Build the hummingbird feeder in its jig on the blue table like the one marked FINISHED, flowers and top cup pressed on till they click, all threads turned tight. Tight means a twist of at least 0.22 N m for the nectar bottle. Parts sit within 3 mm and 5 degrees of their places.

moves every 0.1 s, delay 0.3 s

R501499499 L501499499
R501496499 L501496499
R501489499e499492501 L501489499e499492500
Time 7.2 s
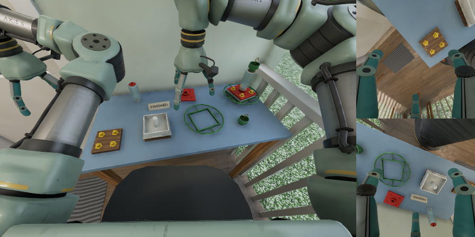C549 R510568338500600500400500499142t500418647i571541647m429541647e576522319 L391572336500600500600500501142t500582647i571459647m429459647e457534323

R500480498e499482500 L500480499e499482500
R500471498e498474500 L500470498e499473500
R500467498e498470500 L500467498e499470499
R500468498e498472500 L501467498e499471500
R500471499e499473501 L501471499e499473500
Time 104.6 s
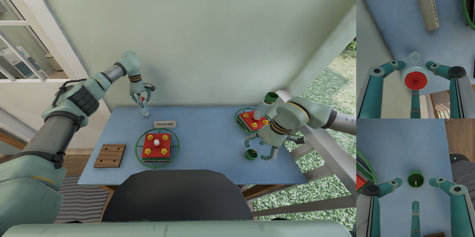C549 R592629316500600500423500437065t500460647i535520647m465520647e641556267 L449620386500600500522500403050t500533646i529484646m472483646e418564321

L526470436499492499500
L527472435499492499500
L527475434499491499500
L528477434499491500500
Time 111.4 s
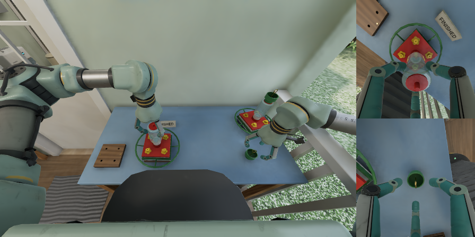C549 R592629317500600500423500437065t500460647i535520647m465520647e641556268 L476605326500600500544500590050t500533646i526485645m469482646e406552317

L500500498501574500500
L500500498501570500500t499491498i494502499m513511496
L500500498500551500500t500497499i498501499m504504499
L499500499500529500500t500501500i501500500m499500500
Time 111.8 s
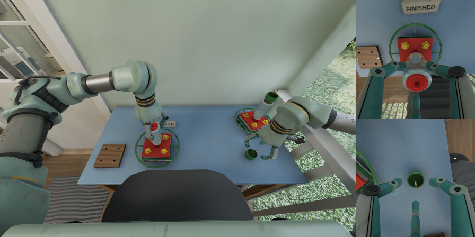C549 R592629317500600500423500437065t500460647i535520647m465520647e641556268 L476605326500600499596500528050t500533646i526484645m469482646e408560318

L499500499t500502500i502499500m498499500
L499500499500499499500t500503500i503499500m498499500
L499500498500477499500t500503500i502499500m498499500
L499499498500454499500t500502500m499500500e496488499
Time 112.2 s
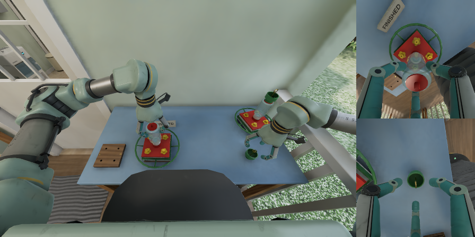C549 R592629317500600500423500437065t500460647i535520647m465520647e641556268 L476605326499600500596500473053t500534646i527484646m467481646e409565318

L498499499500436500500m501500500
L499498499500429500500
L499499499500427500500
L499499499500427500500e497477499
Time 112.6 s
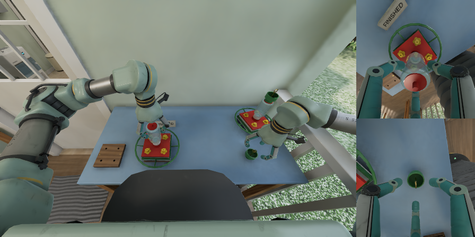C549 R592629317500600500423500437065t500460647i535520647m465520647e641556268 L476606326500600500600500502058t500537646i530483646m466481646e408562317

L499498499500427500500
L499498499500427500500
L499498499501427500500i498500500
L499499498501427500500i497499499
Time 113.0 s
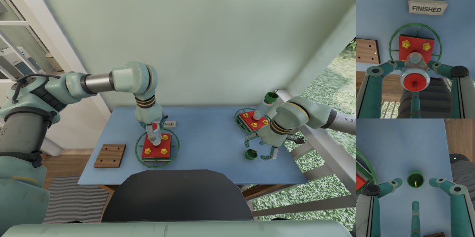C549 R592629317500600500423500437065t500460647i535520647m465520647e641556268 L476606326500600500567500575058t500537646i531483646m467480646e406553317

L499499498501427500500
L500499499500427500500i497500499
L500498499500427499500e503477497
L500498499500427499500
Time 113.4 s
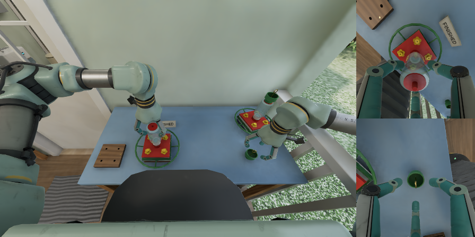C549 R592629317500600500423500437065t500460647i535520647m465520647e641556268 L476606326500600500490500599058t500537646i530482646m467480646e406544316

L499499499500427500500
L499499499500427500500m500501500
L499499500500427500500
L499499500500427500500
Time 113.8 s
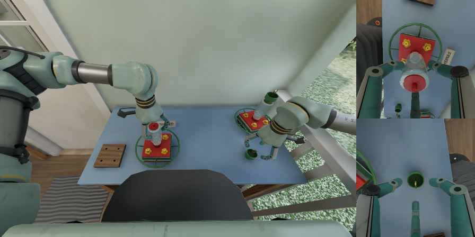C549 R592629317500600500423500437065t500460647i535520647m465520647e641556268 L476606326500600501420500559057t500537646i529482645m467480646e407535315

L499499499500427500500i498501500
L498498499500427500500
L498498499500427500500e510476495
L499498499500427500500
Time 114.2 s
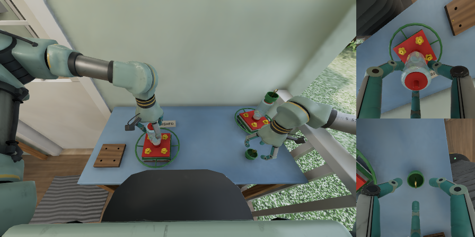C549 R592629317500600500423500437065t500460647i535520647m465520647e641556268 L476606326500600500402500481057t500537646i529482645m467481646e410525314

L499499499501427500500
L499499499501431500500t500497501i501500501m503502500
L498499499501450500500t500496501i502500501m504502500
L499499499500472500500m504502500
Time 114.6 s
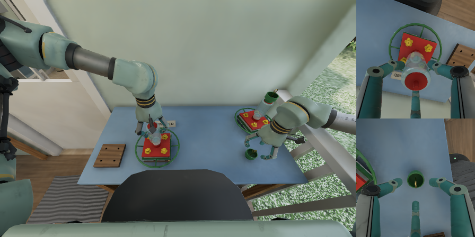C549 R592629317500600500423500437065t500460647i535520647m465520647e641556268 L476606326499600500448500414057t500537646i529482645m467481646e414517312

L499499499t500501500m504502500
Lt500496499i497502500
Lt500491497i490506497m509506497
Lt500485496i484509495m514509495
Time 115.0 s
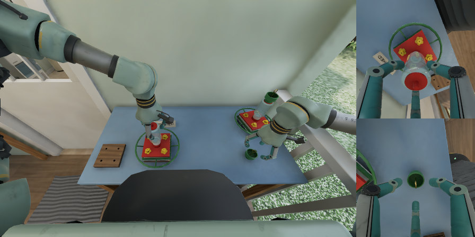C549 R592629317500600500423500437065t500460647i535520647m465520647e641556268 L475606326499600500500500400054t500535647i531483646m470482647e417512310

Lt500485495i484509494m515510494
hold
L499499499500513499500
L499499499500535499500
L499499499500556500500i486510494
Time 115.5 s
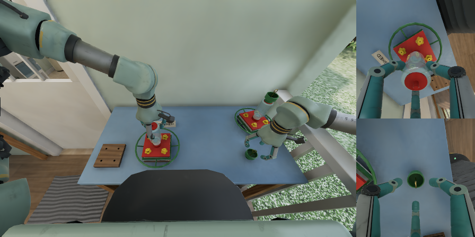C549 R592629317500600500423500437065t500460647i535520647m465520647e641556268 L476606326499600500501500400050t500533646i528483646m472483646e417512310

L499499499500568500500
L499499499500572500500
L499499499500572500500
L499499499500573500500
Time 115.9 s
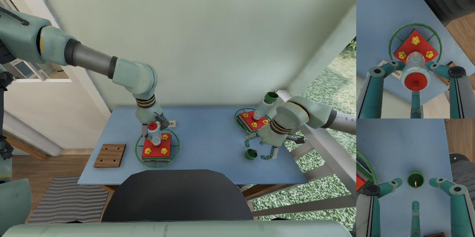C549 R592629317500600500423500437065t500460647i535520647m465520647e641556268 L476606326499600500453500412050t500533646i528483646m471484646e414517312

L499499499500573500500
L499499499500573500500
L499499499500573500500
L499499499500573500500e492531505
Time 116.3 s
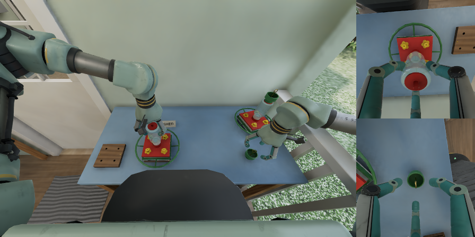C549 R592629317500600500423500437065t500460647i535520647m465520647e641556268 L476606326500600501403500475050t500533646i528483646m471484646e410526314

L499499498500573500500i487511495
L499499499500573500500
L499499499500573500500
L499499499500573500500
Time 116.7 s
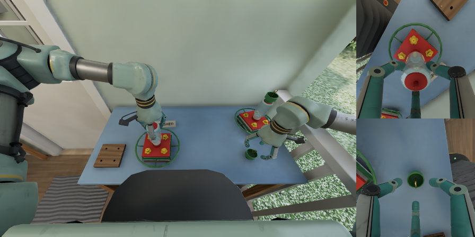C549 R592629317500600500423500437065t500460647i535520647m465520647e641556268 L476606326500600500416500555050t500533646i528483646m471484646e407536315

L499499499500573500500
L499499499500573500500e499529503
L499499499500573500500
L500499499500573500500
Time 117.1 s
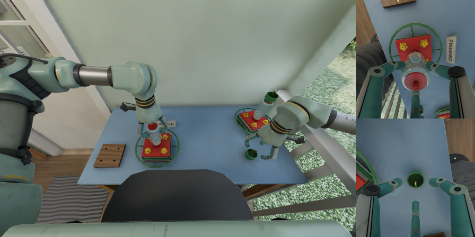C549 R592629317500600500423500437065t500460647i535520647m465520647e641556268 L476606326500600500484500599050t500533646i528484646m472484646e406544316

L500499499500573500500
L500499499500573500500e503530502
L499499499500573500500
L499499499500573499500
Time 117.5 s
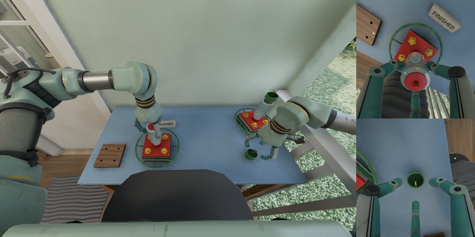C549 R592629317500600500423500437065t500460647i535520647m465520647e641556268 L476606326500600499562500578050t500533646i528484646m472484646e406553317

L499499499500573499500
L499499499500561500500t500493498i493506497m508505497
L499499499501539500500t500499500i499500500m501500500
L500499499501518500500t500502500i501499500m499499500
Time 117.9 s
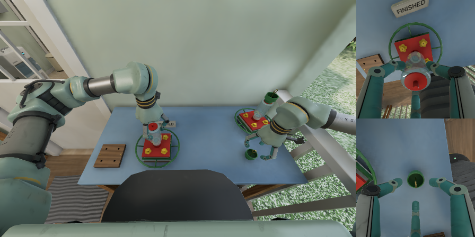C549 R592629317500600500423500437065t500460647i535520647m465520647e641556268 L476607326500600499600500507050t500533646i528484646m472484646e408563317

Lt500503500i502499500m498499500
L499499499500489500500t500504500i504499500m497498500e500502500
L499499499500465500500m498499500
L499499499500444500500
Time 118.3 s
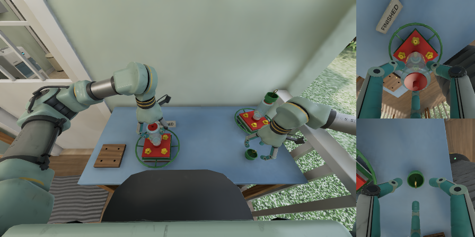C549 R592629317500600500423500437065t500460647i535520647m465520647e641556268 L476607326500600500596500472054t500535647i530482646m469482646e409566318

L499498499500432500500
L499498499500428500500
L499498499500427500500m499499500e495476499
L499499499500427500500t500501500i501499500
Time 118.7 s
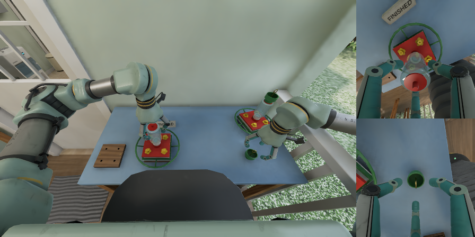C549 R592629317500600500423500437065t500460647i535520647m465520647e641556268 L476607326500600500598500521060t500538647i533481646m467481646e407561318

L499499499501427500500
L499499499501427500500
L499499498501427500500
L499499499500427499500
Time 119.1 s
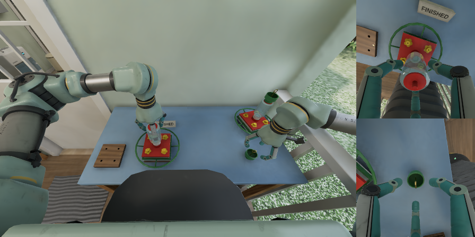C549 R592629317500600500423500437065t500460647i535520647m465520647e641556268 L476607326500600500550500587061t500539647i533481646m467481646e406552317

L499499498500427499500
L499498499500427499500e502477497
L499498499500427500500
L499498499500427500500
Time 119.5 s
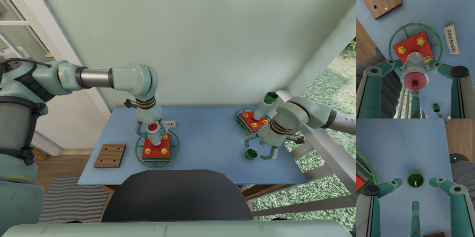C549 R592629317500600500423500437065t500460647i535520647m465520647e641556268 L476607326500600500470500595062t500539647i533480646m467480646e406543316

L499499499500427500500
L499499499500427500500
L499499499500427500500
L499498499500427500500
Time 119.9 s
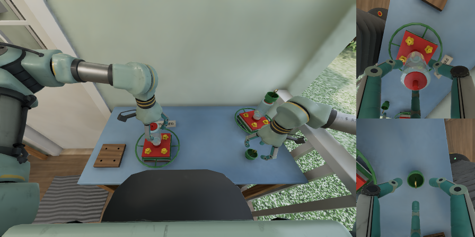C549 R592629317500600500423500437065t500460647i535520647m465520647e641556268 L476606326500600501409500541062t500539647i533480646m467480646e407534315

L499498499500427500500e509477496
L499499499500427500500
L499499499500428500500
L498499499500427500500
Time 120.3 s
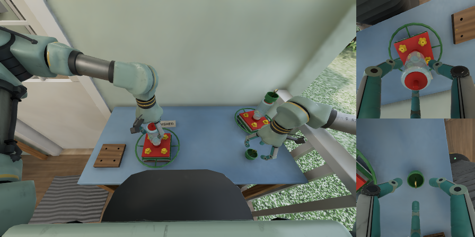C549 R592629317500600500423500437065t500460647i535520647m465520647e641556268 L476606326500600500408500461062t500539647i533480646m467480646e410525314

L498499499501427500500
L499499499501439500500t500495500i496503500m504503500
L499499499500461500500
Lt500495500
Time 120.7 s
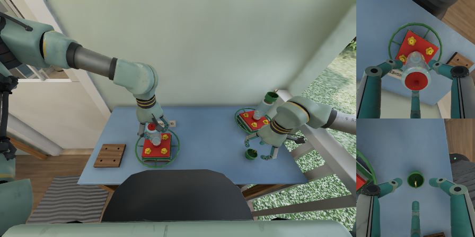C549 R592629317500600500423500437065t500460647i535520647m465520647e641556268 L476606326499600500467500406062t500539647i533480646m467480646e414516312

Lt500498500i496502500m504502500
Lt500501500i496502500m499500500
Lt500495498i494503498m506504498
Lt500489497i489506496m512507496
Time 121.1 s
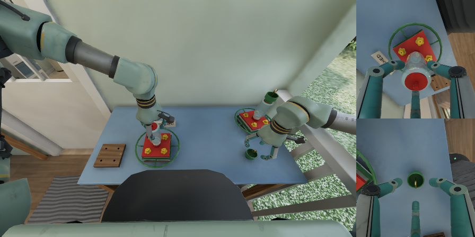C549 R592629317500600500423500437065t500460647i535520647m465520647e641556268 L476606326499600499501499400053t500535647i530483646m470483647e417512311

Lt500484496i484509494m517510494
L499498498501504500500
L499498498501523500500t500486496
L499498499500545500500
L499499499500563500500
L499499499500571499500
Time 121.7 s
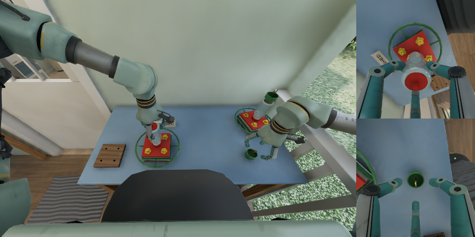C549 R592629317500600500423500437065t500460647i535520647m465520647e641556268 L476606326499600500499500400050t500533646i528483646m472483646e416513311

L499499499500573499500
L499499499500573500500
L499499499500573500500
L499499499500573500500i486510494
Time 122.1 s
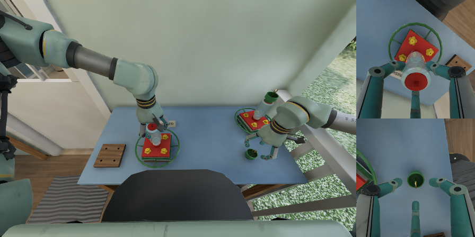C549 R592629317500600500423500437065t500460647i535520647m465520647e641556268 L476606326500600500436500423050t500533646i528483646m471483646e412521313

L499499499500573500500
L499499499500573500500
L499499499500573500500
L499499499500573499500e493532504
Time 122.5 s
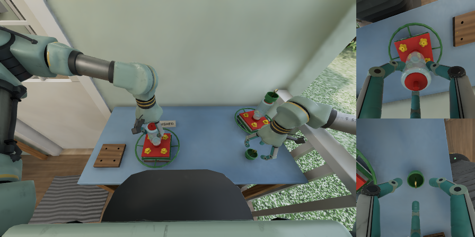C549 R592629317500600500423500437065t500460647i535520647m465520647e641556268 L476606326500600500400500496050t500533646i528483646m472483646e408530315

L500499499500573499500
L499499499500573500500
L500499499500573500500
L500499499500573500500
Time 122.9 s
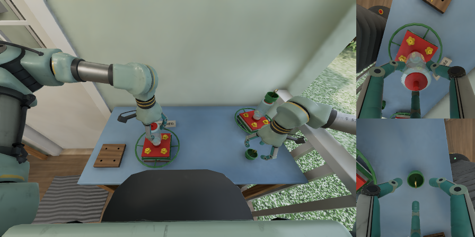C549 R592629317500600500423500437065t500460647i535520647m465520647e641556268 L476607326500600500429500571050t500533646i528483646m472483646e406540316

L500499499500573500500
L499499499500573500500e502530503
L499499499500573500500
L499499499500573500500i486511494m515511494
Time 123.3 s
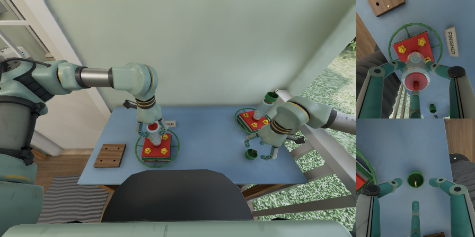C549 R592629317500600500423500437065t500460647i535520647m465520647e641556268 L476607326500600500505500600050t500533646i528483646m472483646e406548317

L499499499500573500500
L499499499500573500500
L499499499500573500500e506530501
L499499499500569500500t500490497i490508496m511508496
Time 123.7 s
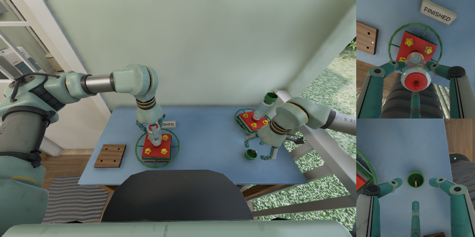C549 R592630317500600500423500437065t500460647i535520647m465520647e641556268 L476608326500600500577500564050t500533646i528484646m472483646e407558317

L499499499500550500500t500497499i496503499m504503499
L499498499500528500500t500501500i501500500m499500500
Lt500502500i502499500m498499500
L499499499500499500500t500503500i503499500m498498500
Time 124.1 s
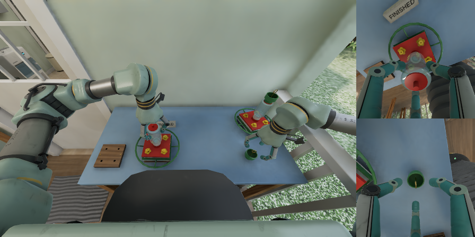C549 R592629317500600500423500437065t500460647i535520647m465520647e641556268 L476607326500600499599500488050t500534646i528484646m471484646e408566318

L500499499500478500500t500503500i503499500m498498500
L500499499501456500500
L499499499501439500500i502499500
L499499499501432500500t500501500e493478499
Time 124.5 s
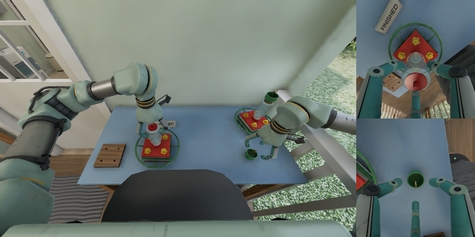C549 R592629317500600500423500437065t500460647i535520647m465520647e641556268 L476607326500600499597500474056t500536647i530482646m468482646e409566318

L498499498500430499500m499500500
L499499498500430499500i501499500
L499499499500429499500
L499499499500430500500
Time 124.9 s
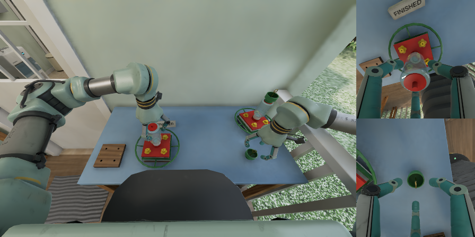C549 R592629317500600500423500437065t500460647i535520647m465520647e641556268 L476607326500600500592500539060t500538647i532481646m467481646e407558317

L499498499500430500500i501500500e501477499
L499498499500430500500
L499498499500429500500
L499499499500429500500
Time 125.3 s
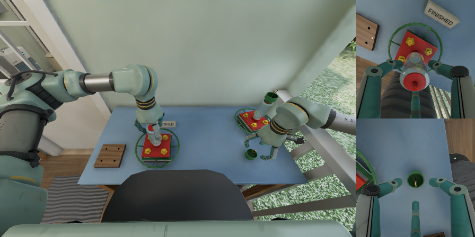C549 R592630317500600500423500437065t500460647i535520647m465520647e641556268 L476608326500600500536500593061t500539647i533481646m467481646e406550317

L499499499500430500500
L499499499500430500500
L499498499500430500500
L499498499500429500500
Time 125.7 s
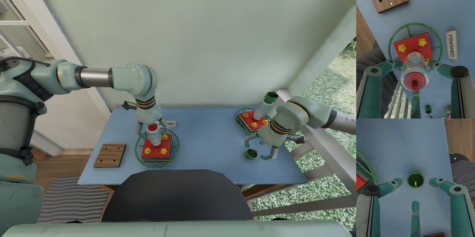C549 R592629317500600500423500437065t500460647i535520647m465520647e641556268 L476607326500600500458500591061t500539647i534481646m467481646e406541316

L499499499500430500500e506478497
L499499499500433500500t500496500i497502500m504502500
L499499499500452500500t500495500i496502500
L499498499501473500500t500495500m504502500
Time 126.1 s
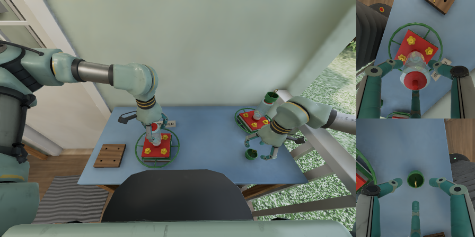C549 R592629317500600500423500437065t500460647i535520647m465520647e641556268 L476607326500600500405500533061t500539647i534481646m467481646e408532315

Lt500499500i496502500m504502500
L499499498t500498499i497501499m502501499
Lt500493498i491505498m508505498
L499499499500500500500t500487496i485508495m514508495
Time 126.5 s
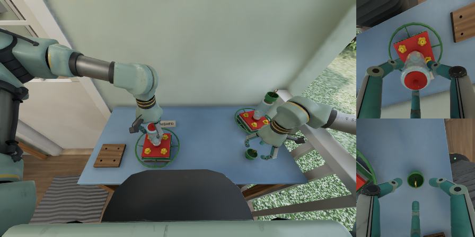C549 R592629317500600500423500437065t500460647i535520647m465520647e641556268 L476607326500600501402500481054t500535647i531482646m470483646e409528314

L499499499t500486496i483509494m516509494
hold
L499499499500512500500
L499499499500533500500
L499499499500554500500i484510494
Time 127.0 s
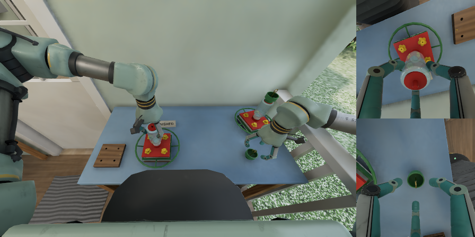C549 R592629317500600500423500437065t500460647i535520647m465520647e641556268 L476607326500600501402500480050t500533646i530483646m473484646e409528314

L499499499500566500500
L499499499500569500500
L499499499500570500500
L499499499500570500500e496530504
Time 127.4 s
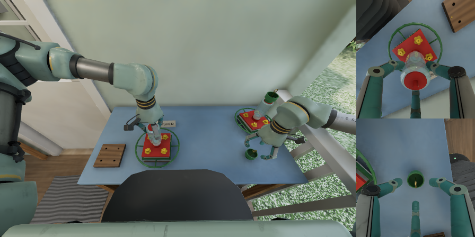C549 R592629317500600500423500437065t500460647i535520647m465520647e641556268 L476607326500600501404500528050t500533646i529483646m473485646e408533315

L499499499500571500500
L499499499500571500500
L499499499500571500500
L499499499500570500500
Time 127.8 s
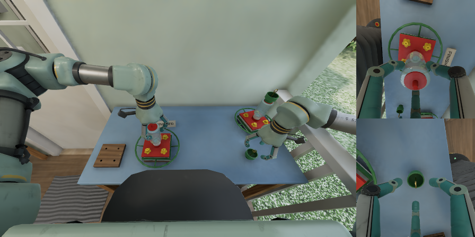C549 R592629317500600500423500437065t500460647i535520647m465520647e641556268 L476607326500600500453500588050t500533646i529483646m473484646e406542316

L499499499500570500500
L499499499500570500500e502528503
L499499499500571500500
L499499499500571500500m515507494
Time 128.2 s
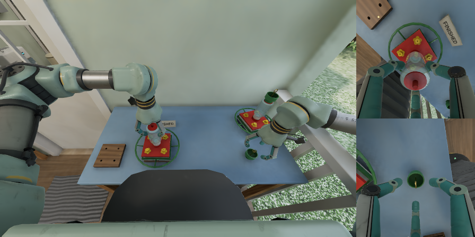C549 R592629317500600500423500437065t500460647i535520647m465520647e641556268 L476607326500600500530500595050t500533646i529483646m472485646e406550317

L499499499500571500500
L499499499500570500500
L499499499500570500500e508529501
L499499499500558500500i486513494m517506494
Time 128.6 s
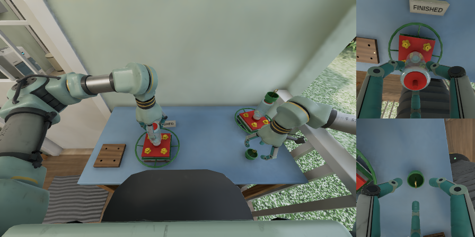C549 R592629317500600500423500437065t500460647i535520647m465520647e641556268 L476607326500600499590500544050t500533646i529483646m472484646e407558317

L500498499501538500500i489516494m520502494
Li492521494m521497495
Li494525494m519495495
Li494526494m519494496
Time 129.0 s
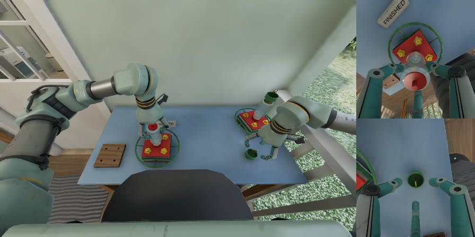C549 R592629317500600500423500437065t500460647i535520647m465520647e641556268 L475607326500600499598500478049t500533646i524475646m471491645e408566317

L500499500500502500500m519493496
hold
hold
Lt500490497i493518496m512500497
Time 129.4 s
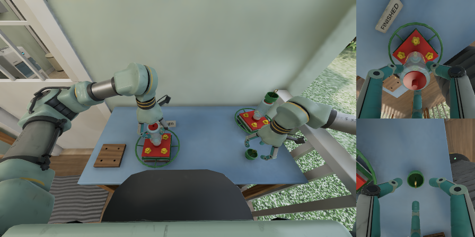C549 R592629317500600500423500437065t500460647i535520647m465520647e641556268 L476607326500600500597500475049t500533646i524476646m472488645e409567318

Lt500497499i498505499m505499499
Lt500501500i501500500m499500500
L499499499500499500500t500502500i502499500m499499500
L499499499500480500500t500503500i504500500m498498500
L499499499500458500500t500504500i504499500m498498500
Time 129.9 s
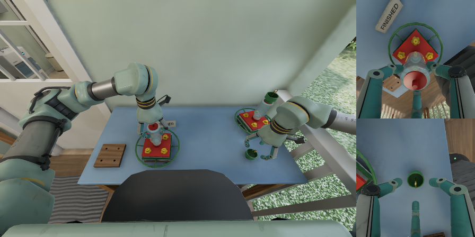C549 R592629317500600500423500437065t500460647i535520647m465520647e641556268 L476607326500600499597500474051t500534646i524474646m470488646e409567318

L499498499501440500500t500503500
L499498499501437500500t500496500i501510501m501496501
L499498499501453500500t500496500i501510501m501497501
L499499499500474499500t500496501
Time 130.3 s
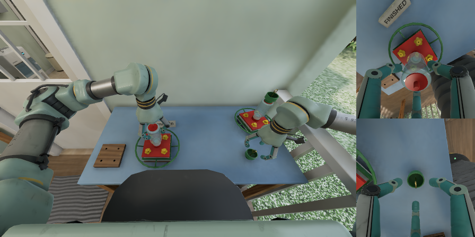C549 R592629317500600500423500437065t500460647i535520647m465520647e641556268 L476607326500600499600500509059t500538646i528473646m467485646e408562318

Lt500496500i497505500
Lt500496499i495504498m507504498
Lt500491497i488507496m513508496
L499499498500500500500t500488496i484510494m518510494
